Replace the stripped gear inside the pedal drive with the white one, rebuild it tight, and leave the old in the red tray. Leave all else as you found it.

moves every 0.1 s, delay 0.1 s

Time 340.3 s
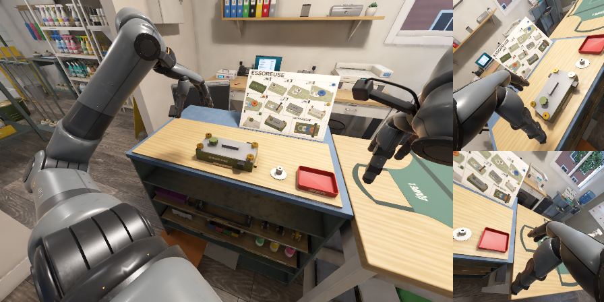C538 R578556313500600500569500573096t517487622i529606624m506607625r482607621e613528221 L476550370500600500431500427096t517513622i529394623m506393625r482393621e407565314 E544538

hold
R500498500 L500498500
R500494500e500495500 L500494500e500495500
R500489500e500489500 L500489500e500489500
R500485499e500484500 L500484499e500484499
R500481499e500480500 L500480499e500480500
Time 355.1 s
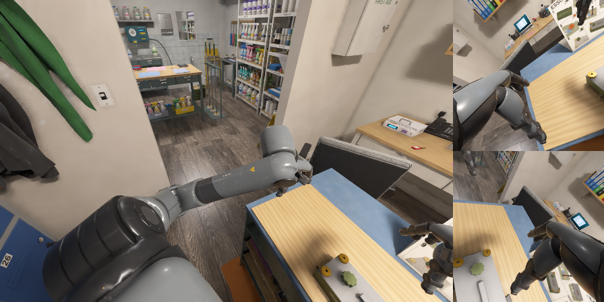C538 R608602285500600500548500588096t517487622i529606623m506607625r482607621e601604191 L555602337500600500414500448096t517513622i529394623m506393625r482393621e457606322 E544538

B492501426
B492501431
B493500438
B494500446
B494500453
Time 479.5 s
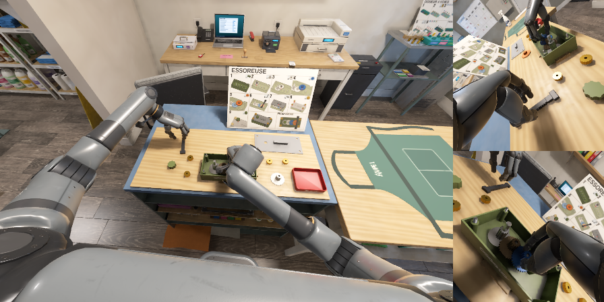C553 R507645341500600500480500598014t517531624i525561625m506563624r487540567e576617255 L444642379501600499400500492025t517474624i525432624m506433625r487460567e407585294 E506553

Rm500496500
Rt500504499i500498499m500499500
Rt501511498i500495499m500498499r500500498
Rt501514497i499494498m500497498r500500497
R500498500t501512497m500496498
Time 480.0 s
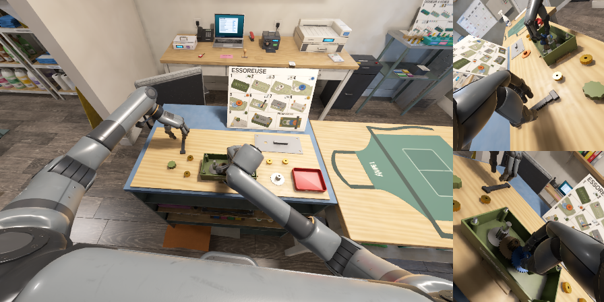C553 R507645341500600500480500598012t517532624i525560625m506560625r487541566e576617255 L444642379501600499400500492025t517474624i525432624m506433625r487460567e407585294 E506553

R500489500i499493498m500494498r500500497
R500478500r500500497
R500468501t501511497i499492498e499496512
R498465504r500500497e497494517
R495475520
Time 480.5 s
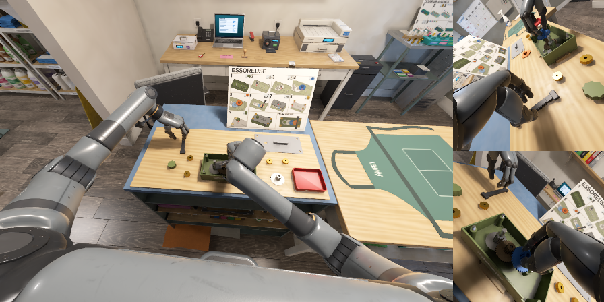C553 R507636341500600500480500598010t517533624i525559625m506559625r487541562e575616258 L444642379501600499400500492025t517474624i525432624m506433625r487460567e407585294 E506553

R491491537
R488507546r500501497
R488518546t502513496m500494497e490484531
R490522541t502515495i499492497e496482529
R493523534501499501500t502516495i499491497m500493497r500501499e494485521
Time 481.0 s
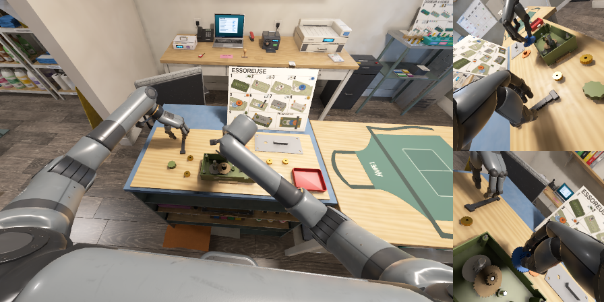C553 R503634359500600499480501598010t517533624i525559625m506559625r487541558e569609273 L444642379501600500400500492025t517474624i525432624m506433625r487460567e407585294 E506553

R495524523e496489514
R497525513r500501499e501492509
R500524506e502498503
R500521501
R500513499
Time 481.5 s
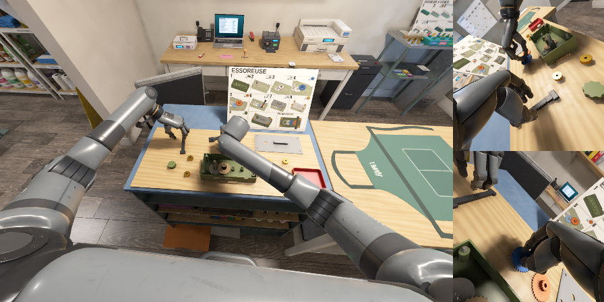C553 R500647371500600499479501598010t517533624i525559625m506559624r486543556e567603281 L444642379501600499400500492025t517474624i525432624m506433625r487460567e407585294 E506553

L500499500
hold
hold
Rt501512497i499493498m500495498
Rt500504499i500498499m500498499
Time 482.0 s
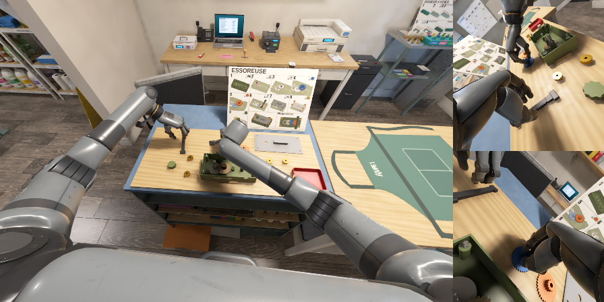C553 R500650371499600500479500598010t517533624i525559625m506559624r486543556e567604280 L444642379501600499400500492025t517474624i525432624m506433625r487460567e407585294 E506553

Rt500499500i500501500m500501500
R500499500t500499500
R500491500t500498500i500502500m500502500
R500481498t500498500i500502500m500503500
R500474489t500495500i501507500m500506500r500499502
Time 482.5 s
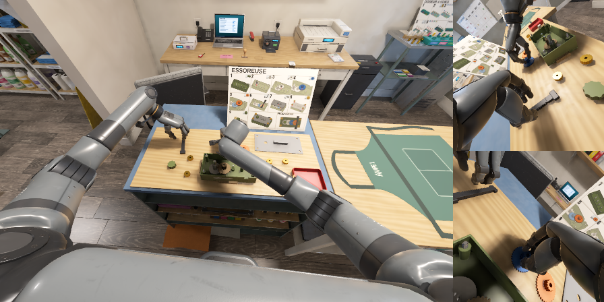C553 R500649371500600500479500598014t517531624i525561625m506561625r486543556e567604280 L444642379501600499400500492025t517474624i525432624m506433625r487460567e407585294 E506553

R499471477t500492500i501510500m500509500r500499505
R498474465t500494500r500497506
R497479458500501499500i500504500r500498506
R496486456r500499505e510509484
R497492458r500500504
